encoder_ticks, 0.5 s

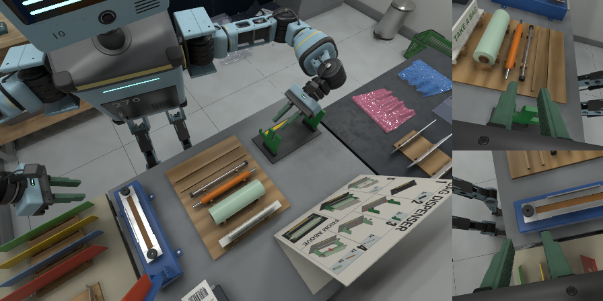R joints 123 62 -80 114 -58 83 -48, 420 -210 214, -10 49 -87, 98 21 0, 36. L joints 112 96 -82 103 -37 77 -75, 397 414 190, 16 -79 -59, -98 -21 1, 27. Torso joints 416. Base. Camera 736 94 758, -46 18 -87, 35 94 0
3449,2756,1137,3345,1393,2994,1507,36,3318,3141,1112,3220,1627,2928,1194,27,416,0,0,2048

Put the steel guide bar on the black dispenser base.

3439,2757,1131,3346,1388,2988,1502,36,3303,3008,1129,3394,1420,2772,1472,27,421,0,0,2048
